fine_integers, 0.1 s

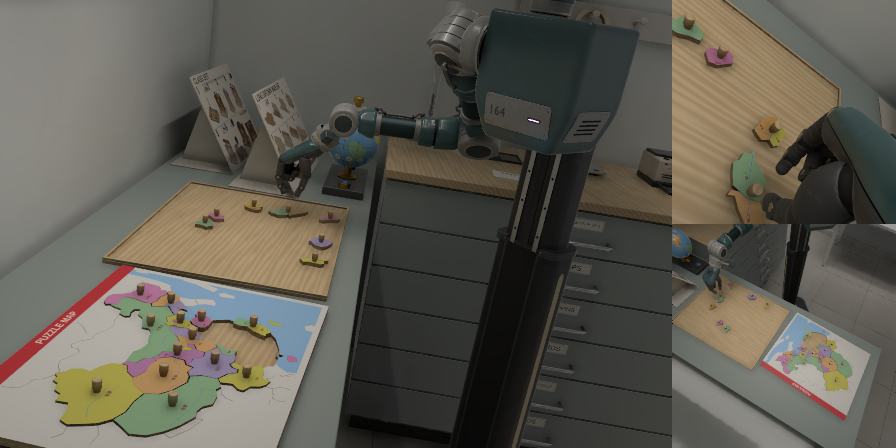R 110 -573 74, 0 -1 -100, 64 -77 1, 9, tips 15 29 124, 15 64 125, 7 44 74, -10 40 66, -21 39 60. Base. Camera 1080 677 564, -63 -70 -33, -76 63 14
10999,-57267,7408,29467,10720,-8,947,1509,2930,12418,1526,6389,12539,650,4364,7441,-988,4049,6605,-2121,3929,5957,0,0,0

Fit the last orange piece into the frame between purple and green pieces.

11028,-57274,7213,29468,10699,-13,1032,1509,2898,12422,1514,6427,12540,641,4402,7440,-993,4027,6656,-2097,3932,5969,6,1,5
